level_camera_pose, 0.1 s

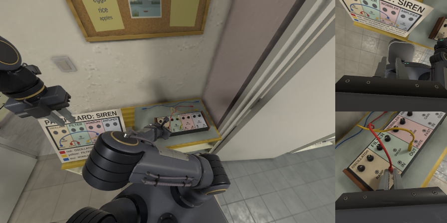R 1 657 383, 38 74 55, 79 5 -62, 9. L -344 315 216, 0 100 0, 92 0 38, 22. Base. Camera 745, 0 77 63, 100 0 0
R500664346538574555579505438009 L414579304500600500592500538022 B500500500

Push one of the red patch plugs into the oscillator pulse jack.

R500665346538575555579505438000
